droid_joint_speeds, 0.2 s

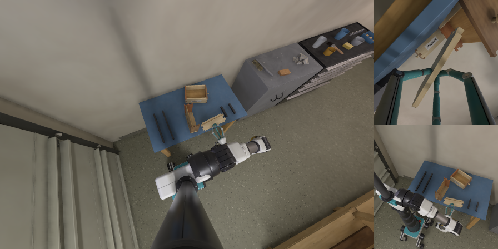R joints -8 64 -77 95 83 90 -49, 325 -441 91, 99 0 11, -11 32 94, 6, tips 0 -16 199, 4 5 196, -4 5 197. Torso joints 524. Base. Camera 23 -33 1223, 33 -13 -93, -38 -92 -1

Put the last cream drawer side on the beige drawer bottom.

[0.14, -0.04, -0.05, -0.25, -0.42, 0.27, -1.19, 0.86, 0.000, 0.000, 0.000, 0.000, 0.000, 0.000, -0.007, -0.001, 0.003, 0.002, 0.000, 0.000, 0.00]
